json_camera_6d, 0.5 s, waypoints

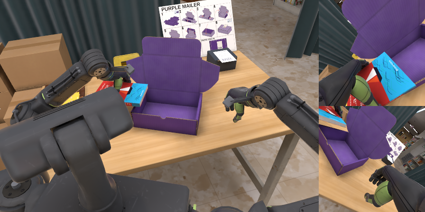R 252 25 798, 3 67 74, -21 -72 66, 35, tips 15 22 124, 21 72 126, 4 71 125, -13 71 122, -28 74 109. L -143 -48 899, 6 76 65, -24 64 -73, 96, tips 17 24 117, 21 -110 121, 4 -107 125, -12 -107 121, -28 -105 102. Base. Camera 1461, -6 -76 -64
{"right": {"position": [0.252, 0.025, 0.798], "rotation": [-0.978, 0.174, -0.114, -0.206, -0.724, 0.658], "gripper": 0.035, "thumb": [0.015, 0.022, 0.124], "index": [0.021, 0.072, 0.126], "middle": [0.004, 0.071, 0.125], "ring": [-0.013, 0.071, 0.122], "little": [-0.028, 0.074, 0.109]}, "left": {"position": [-0.143, -0.048, 0.899], "rotation": [0.968, 0.118, -0.221, -0.244, 0.640, -0.728], "gripper": 0.096, "thumb": [0.017, 0.024, 0.117], "index": [0.021, -0.110, 0.121], "middle": [0.004, -0.107, 0.125], "ring": [-0.012, -0.107, 0.121], "little": [-0.028, -0.105, 0.102]}, "base": [0.000, 0.000, 0.000]}

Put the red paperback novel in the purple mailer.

{"right": {"position": [0.252, 0.025, 0.798], "rotation": [-0.978, 0.175, -0.115, -0.207, -0.724, 0.658], "gripper": 0.035, "thumb": [0.015, 0.021, 0.124], "index": [0.021, 0.072, 0.126], "middle": [0.004, 0.071, 0.125], "ring": [-0.012, 0.071, 0.122], "little": [-0.027, 0.074, 0.109]}, "left": {"position": [-0.022, -0.039, 0.882], "rotation": [0.968, 0.113, -0.226, -0.244, 0.640, -0.728], "gripper": 0.096, "thumb": [0.011, 0.017, 0.119], "index": [0.021, -0.099, 0.124], "middle": [0.005, -0.094, 0.126], "ring": [-0.011, -0.099, 0.123], "little": [-0.028, -0.102, 0.103]}, "base": [0.000, 0.000, 0.000]}
